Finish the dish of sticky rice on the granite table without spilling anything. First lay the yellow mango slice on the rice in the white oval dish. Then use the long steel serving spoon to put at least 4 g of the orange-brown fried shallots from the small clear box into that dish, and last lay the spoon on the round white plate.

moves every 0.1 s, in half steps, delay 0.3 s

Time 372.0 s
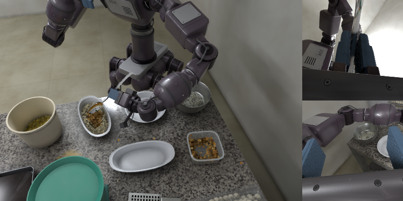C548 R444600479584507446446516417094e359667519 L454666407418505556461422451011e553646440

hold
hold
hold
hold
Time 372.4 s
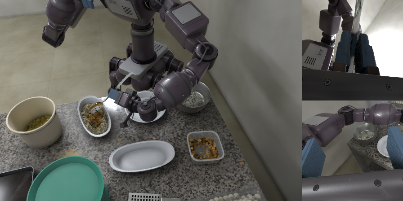C548 R444600479584507446446516417094e359667519 L454666407418505556461422451011e553646440

hold
hold
hold
hold
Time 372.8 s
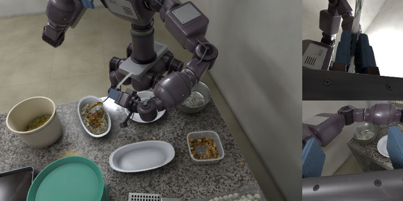C548 R444600479584507446446516417094e359667519 L454666407418505556461422451011e553646440

hold
hold
hold
hold
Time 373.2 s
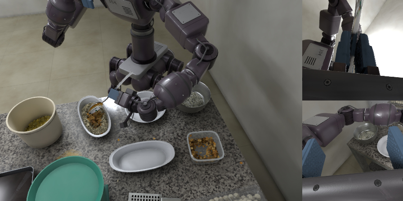C548 R444600479584507446446516417094e359667519 L454666407418505556461422451011e553646440

hold
hold
hold
hold
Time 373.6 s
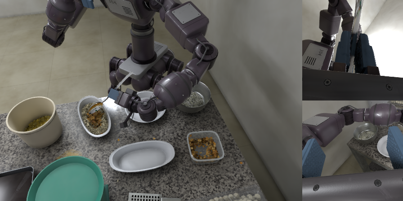C548 R444600479584507446446516417094e359667519 L454666407418505556461422451011e553646440

hold
hold
hold
hold
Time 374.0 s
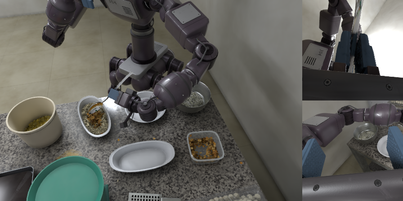C548 R444600479584507446446516417094e359667519 L454666407418505556461422451011e553646440

hold
hold
hold
hold
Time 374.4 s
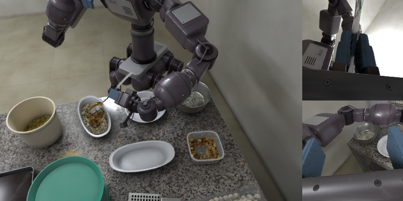C548 R444600479584507446446516417094e359667519 L454666407418505556461422451011e553646440

hold
hold
hold
hold
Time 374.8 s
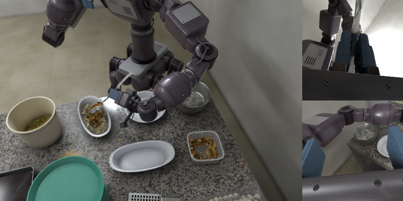C548 R444600479584507446446516417094e359667519 L454666407418505556461422451011e553646440

hold
hold
hold
hold
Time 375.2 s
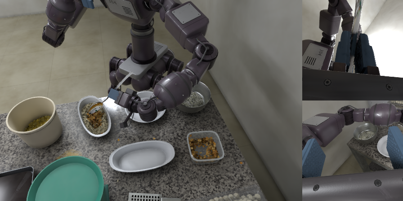C548 R444600479584507446446516417094e359667519 L454666407418505556461422451011e553646440

hold
hold
hold
hold
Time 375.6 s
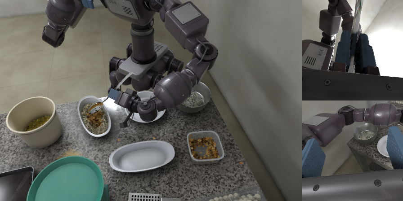C548 R444600479584507446446516417094e359667519 L454666407418505556461422451011e553646440

hold
hold
hold
hold
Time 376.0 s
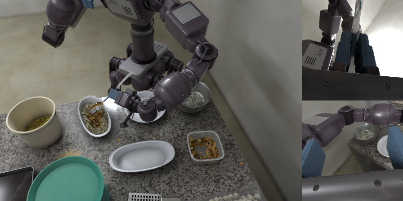C548 R444600479584507446446516417094e359667519 L454666407418505556461422451011e553646440

hold
hold
hold
hold
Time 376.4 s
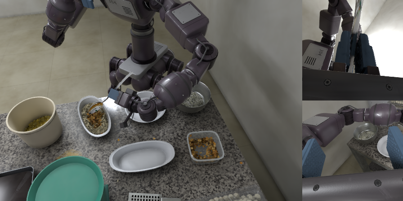C548 R444600479584507446446516417094e359667519 L454666407418505556461422451011e553646440

hold
hold
hold
hold
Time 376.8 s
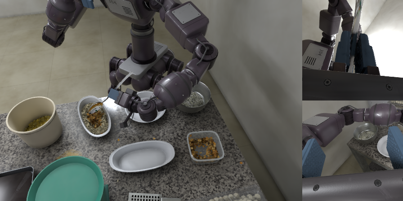C548 R444600479584507446446516417094e359667519 L454666407418505556461422451011e553646440

hold
hold
hold
hold
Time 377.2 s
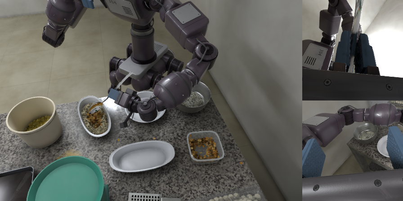C548 R444600479584507446446516417094e359667519 L454666407418505556461422451011e553646440

hold
hold
hold
hold
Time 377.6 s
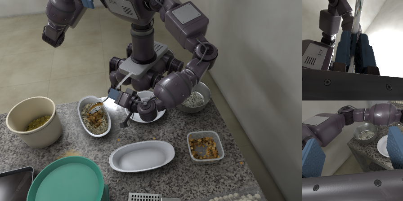C548 R444600479584507446446516417094e359667519 L454666407418505556461422451011e553646440

hold
hold
hold
hold
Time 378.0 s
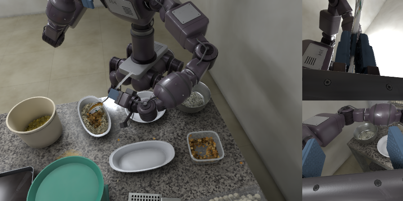C548 R444600479584507446446516417094e359667519 L454666407418505556461422451011e553646440

hold
hold
hold
hold
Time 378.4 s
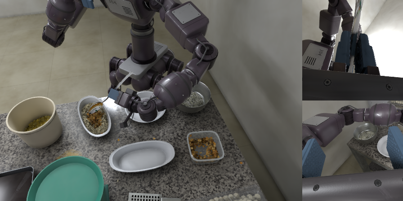C548 R444600479584507446446516417094e359667519 L454666407418505556461422451011e553646440

hold
hold
hold
hold
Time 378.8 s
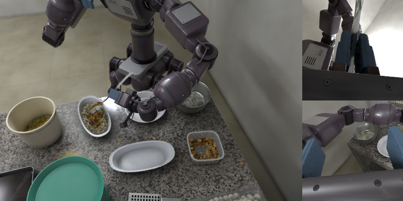C548 R444600479584507446446516417094e359667519 L454666407418505556461422451011e553646440

hold
hold
hold
hold
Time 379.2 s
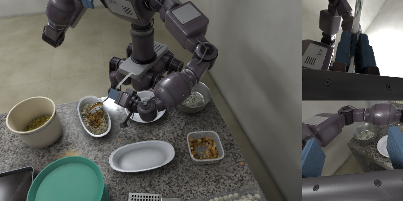C548 R444600479584507446446516417094e359667519 L454666407418505556461422451011e553646440

hold
hold
hold
hold
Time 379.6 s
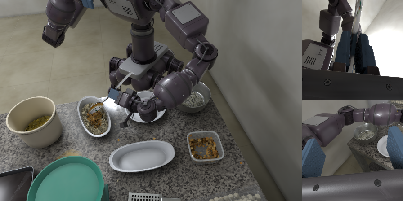C548 R444600479584507446446516417094e359667519 L454666407418505556461422451011e553646440

hold
hold
hold
hold
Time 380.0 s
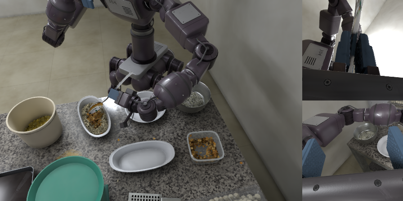C548 R444600479584507446446516417094e359667519 L454666407418505556461422451011e553646440

hold
hold
hold
hold
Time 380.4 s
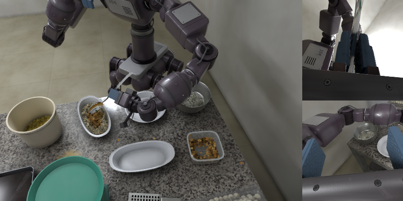C548 R444600479584507446446516417094e359667519 L454666407418505556461422451011e553646440

hold
hold
hold
hold
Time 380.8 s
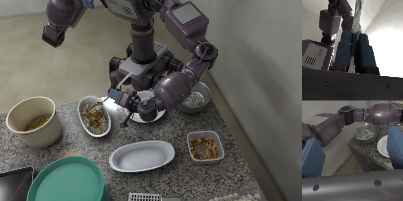C548 R444600479584507446446516417094e359667519 L454666407418505556461422451011e553646440

hold
hold
hold
hold
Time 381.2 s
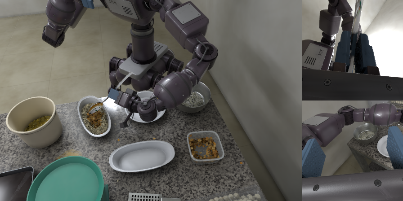C548 R444600479584507446446516417094e359667519 L454666407418505556461422451011e553646440

hold
hold
hold
hold
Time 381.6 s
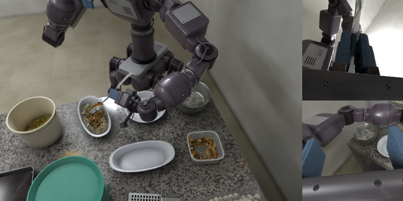C548 R444600479584507446446516417094e359667519 L454666407418505556461422451011e553646440

hold
hold
hold
hold
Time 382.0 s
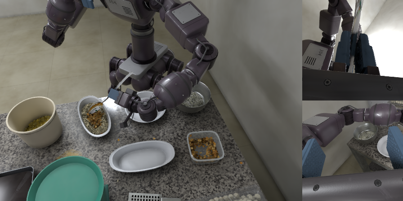C548 R444600479584507446446516417094e359667519 L454666407418505556461422451011e553646440

hold
hold
hold
hold
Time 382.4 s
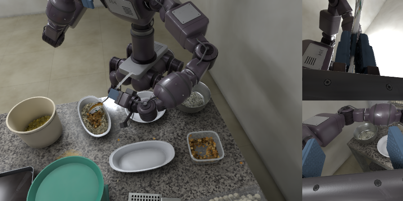C548 R444600479584507446446516417094e359667519 L454666407418505556461422451011e553646440

hold
hold
hold
hold
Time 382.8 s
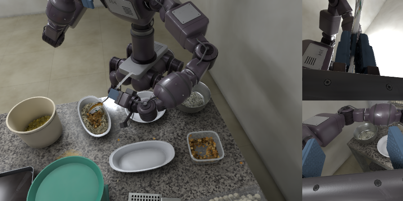C548 R444600479584507446446516417094e359667519 L454666407418505556461422451011e553646440

hold
hold
hold
hold
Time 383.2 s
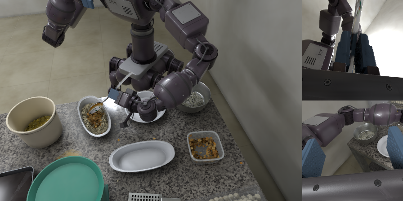C548 R444600479584507446446516417094e359667519 L454666407418505556461422451011e553646440

hold
hold
hold
hold
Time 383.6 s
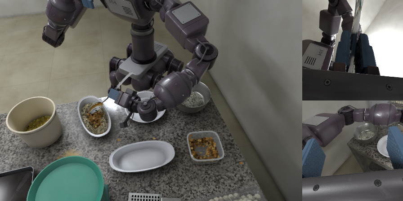C548 R444600479584507446446516417094e359667519 L454666407418505556461422451011e553646440

hold
hold
hold
hold
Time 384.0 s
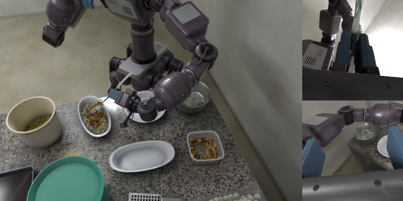C548 R444600479584507446446516417094e359667519 L454666407418505556461422451011e553646440

L497484503494502494500
L493466511485502488500
L495450516472502480500
L502450525465504472500
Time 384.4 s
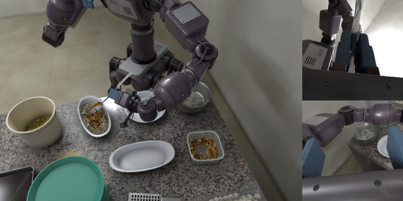C548 R444600479584507446446516417094e359667519 L454666407418505556461422451011e553646440

L517460526460504469500
L531478530459504467500
L544496531459504467500
L550504529457506468500
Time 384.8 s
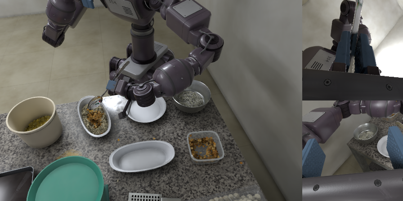C548 R444600479584507446446516417094e359667519 L454656410422530555447421468011e556635439

L556514529459506465500
L558518529459504465500
L558522529459504467500
L560524528459504467500
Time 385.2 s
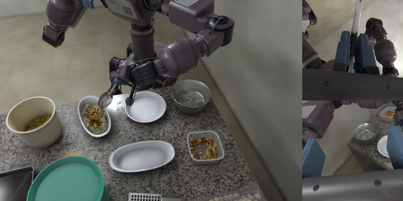C548 R444600479584507446446516417094e359667519 L463656417434561543429430492011e564618443

L562528526459506467500
L563530525459506465500
L563534523459504465500
L564536520459504467500
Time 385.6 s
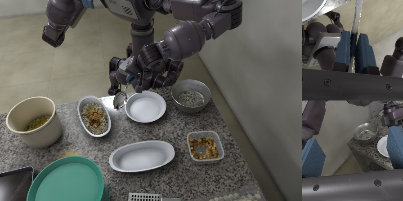C548 R444600479584507446446516417094e359667519 L475661422453585523415449512011e571604450

L561546517460504469500
L554556515462504471500
L535570511471504476500
L517578507477502482500
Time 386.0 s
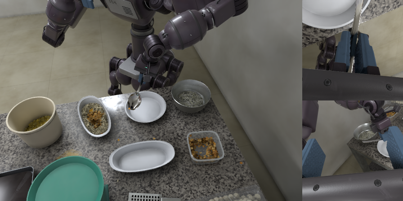C548 R444600479584507446446516417094e359667519 L488668427475597498406476526011e575594457

L506574504485502488500
L501558502489500491500
L500538500494500496500
L500524500
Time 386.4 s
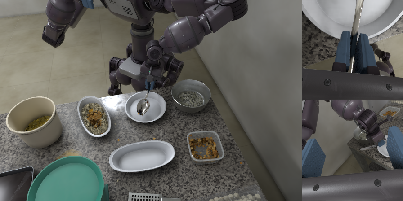C548 R444600479584507446446517417094e359667519 L494683429489597479405496530011e575597456

L500514500
L500506500500500500515
hold
hold
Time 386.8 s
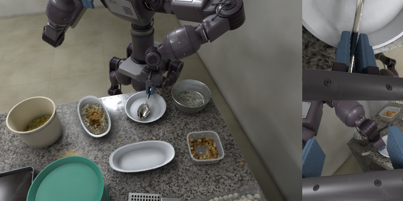C548 R444600479584507446446516417094e359667519 L494690429492597475405500531011e574606453

hold
hold
hold
hold
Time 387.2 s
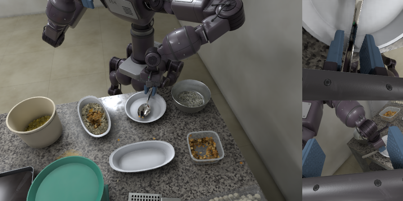C548 R444600479584507446446516417094e359667519 L494690429492597475405500531026e574606453

hold
hold
hold
hold
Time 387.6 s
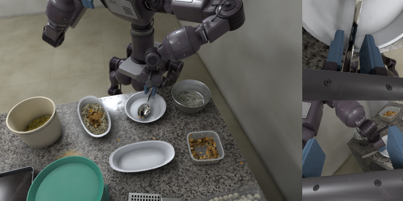C548 R444600479584507446446516417094e359667519 L494690429492597475405500531026e574606453

hold
hold
hold
hold
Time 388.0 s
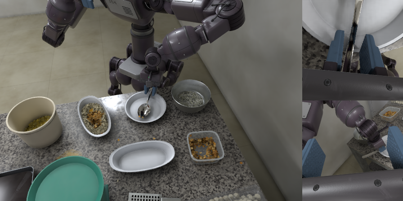C548 R444600479584507446446516417094e359667519 L494690429492597475405500531026e574606453

hold
hold
hold
hold
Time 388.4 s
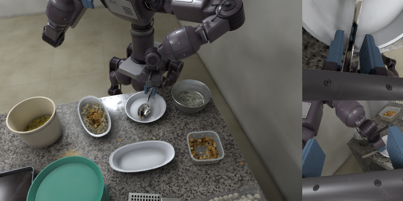C548 R444600479584507446446516417094e359667519 L494690429492597475405500531026e574606453

hold
hold
hold
hold
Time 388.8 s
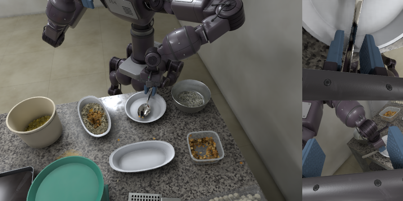C548 R444600479584507446446516417094e359667519 L494690429492597475405500531026e574606453

hold
hold
hold
hold
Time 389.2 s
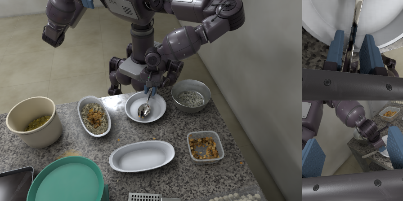C548 R444600479584507446446516417094e359667519 L494690429492597475405500531026e574606453

hold
hold
hold
hold
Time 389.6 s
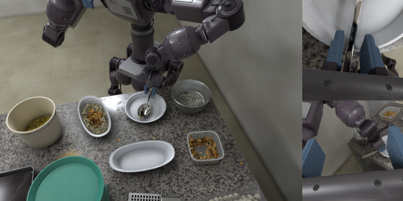C548 R444600479584507446446516417094e359667519 L494690429492597475405500531026e574606453

hold
hold
hold
hold
